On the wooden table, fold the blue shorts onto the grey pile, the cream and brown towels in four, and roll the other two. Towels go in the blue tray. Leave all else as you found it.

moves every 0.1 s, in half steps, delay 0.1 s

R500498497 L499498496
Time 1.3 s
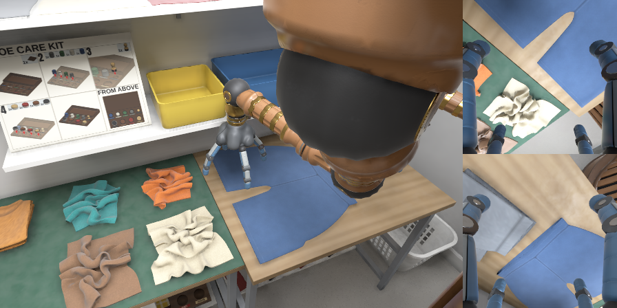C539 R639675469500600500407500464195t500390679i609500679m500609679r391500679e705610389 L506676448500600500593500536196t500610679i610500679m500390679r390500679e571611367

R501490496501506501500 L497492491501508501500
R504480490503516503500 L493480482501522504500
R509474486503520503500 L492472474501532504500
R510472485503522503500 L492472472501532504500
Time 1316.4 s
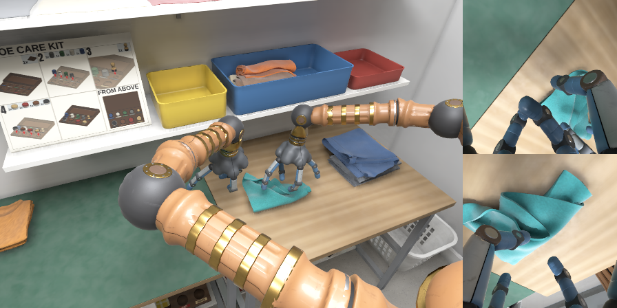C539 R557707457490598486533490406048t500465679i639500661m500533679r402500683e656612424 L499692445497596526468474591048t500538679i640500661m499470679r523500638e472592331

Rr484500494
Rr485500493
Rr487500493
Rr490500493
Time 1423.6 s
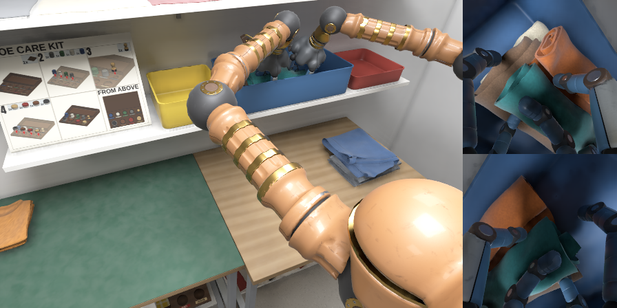C539 R563627531474584548532554422057t500458679i590500679m500535679r523500637e674582451 L530625517484582554469444577081t500542679i590500679m501441678r523500637e493582387

Lm499507502
Rm500507499 Lm499508501
Lm500502499
Rm500508500 Lm500500499
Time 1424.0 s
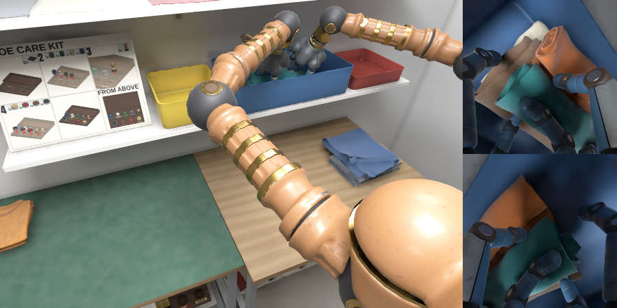C539 R563627531474584548532554422058t500458679i590500679m500536679r523500637e674582451 L530625517484582554469443577074t500542679i590500679m500449680r523500637e493582387

Rm500510501 Lm501497499
Rm500511501
Rm500510501
hold
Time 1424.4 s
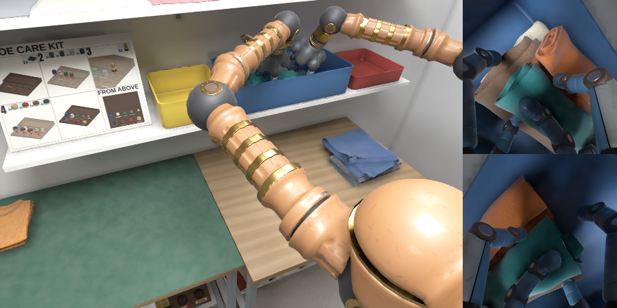C539 R563627531474584548532554422068t500458679i590500679m500546679r523500637e674582451 L530625517484582554469443577074t500542679i590500679m500448679r523500637e493582387

hold
hold
hold
R500492497504500501500 L499496499503500500500
R500484497507500502500 L499492499
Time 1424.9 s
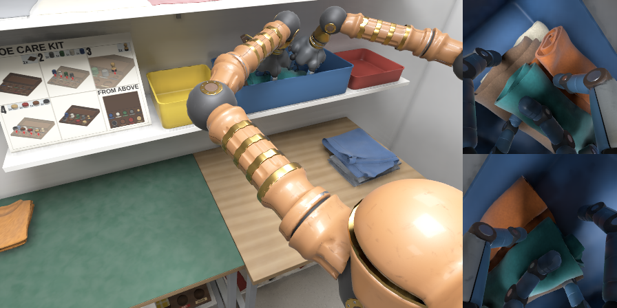C539 R563627531474584549531555423073t500458679i590500679m500550679r523500637e674582451 L530625517484582555469443576075t500542679i590500679m500448679r523500637e493582387

R500482497507500502500 L499490499504500501500
R499484496506500503500m500501500 L499490501
R499490499
hold
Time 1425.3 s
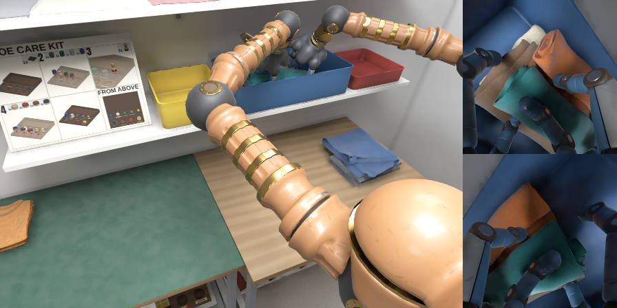C539 R563624531473581552530559425075t500458679i590500679m500552679r523500637e676581451 L530623518483581556470441575075t500542679i590500679m500448679r523500637e492582387

R500498497 L500498497
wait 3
R500496497
hold
hold
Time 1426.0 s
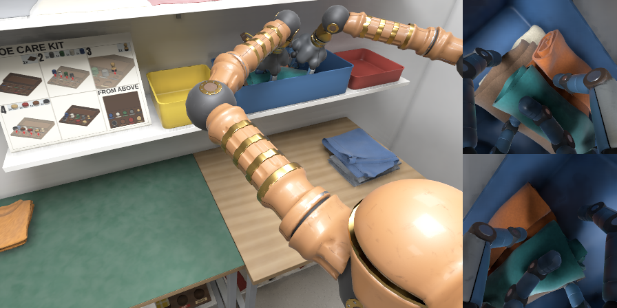C539 R563623532473581552530559425075t500458679i590500679m500552679r523500637e676581451 L530623518483581556470441575075t500542679i590500679m500448679r523500637e492582387

hold
Lm500487501
hold
Lm500488500
Lm500489499
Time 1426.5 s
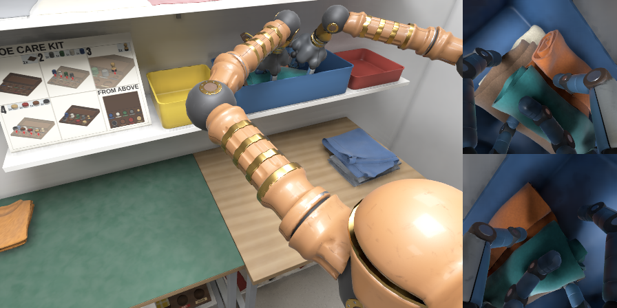C539 R563623532473581552530559425075t500458679i590500679m500552679r523500637e676581451 L530623518483581556470441575085t500542679i590500679m500438680r523500637e492582387

Lm500491499
hold
hold
hold
